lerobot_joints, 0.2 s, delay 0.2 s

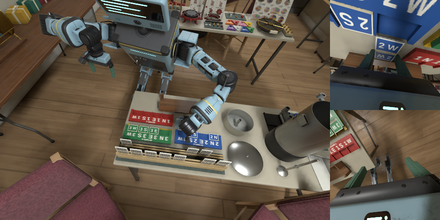R joints 150 38 -88 117 -63 97 -99, 409 -140 243, 0 0 -100, 0 -100 0, 110. L joints 133 56 -117 89 119 -99 40, 432 365 29, -59 -10 -80, 18 -98 0, 56. Torso joints 294. Base. Camera 923 343 833, -55 -12 -83, -30 95 6
{"right_j1.pos": 150.0, "right_j2.pos": 38.5, "right_j3.pos": -87.7, "right_j4.pos": 117.2, "right_j5.pos": -63.5, "right_j6.pos": 96.7, "right_j7.pos": -99.3, "right_grip.pos": 100, "left_j1.pos": 132.7, "left_j2.pos": 55.8, "left_j3.pos": -116.8, "left_j4.pos": 89.4, "left_j5.pos": 118.8, "left_j6.pos": -98.7, "left_j7.pos": 39.6, "left_grip.pos": 51, "t1.pos": 294.0, "forward.pos": 0.0, "left.pos": 0.0, "turn_left.pos": 0.0}

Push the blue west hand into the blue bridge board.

{"right_j1.pos": 150.0, "right_j2.pos": 38.5, "right_j3.pos": -87.7, "right_j4.pos": 117.2, "right_j5.pos": -63.5, "right_j6.pos": 96.7, "right_j7.pos": -99.3, "right_grip.pos": 100, "left_j1.pos": 129.5, "left_j2.pos": 48.3, "left_j3.pos": -116.4, "left_j4.pos": 74.2, "left_j5.pos": 121.3, "left_j6.pos": -103.3, "left_j7.pos": 32.5, "left_grip.pos": 44, "t1.pos": 294.0, "forward.pos": 0.0, "left.pos": 0.0, "turn_left.pos": 0.0}
